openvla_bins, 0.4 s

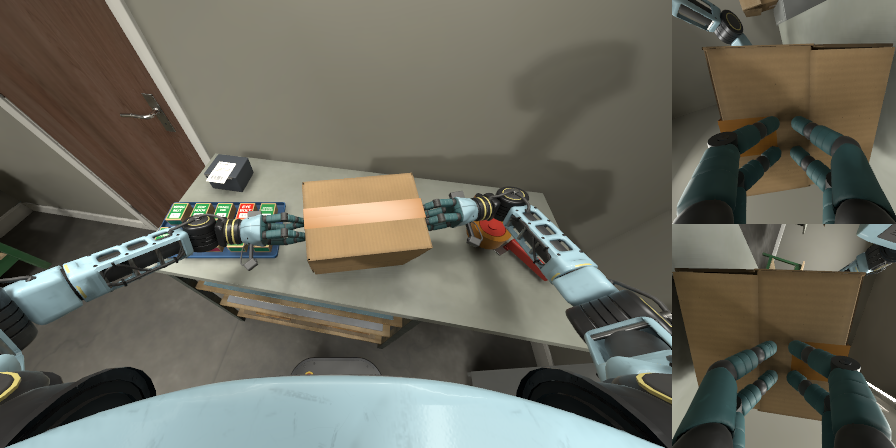R 209 -14 568, -99 16 4, -8 -28 -96, 11, tips 18 -15 131, 19 12 130, -19 11 130, -19 -15 131. L -87 14 549, 98 -3 17, -15 31 94, 12, tips 19 15 131, 19 -12 131, -19 -11 130, -19 15 131. Base. Head 0 55. Camera 616, 0 -57 -82

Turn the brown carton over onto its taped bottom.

123 124 125 212 106 137 45 128 128 128 128 130 128 128 131 128 128 128 128 125 123 125 215 136 132 45 128 128 128 128 126 128 128 125 128 128 128 128 128 128 128 128 128
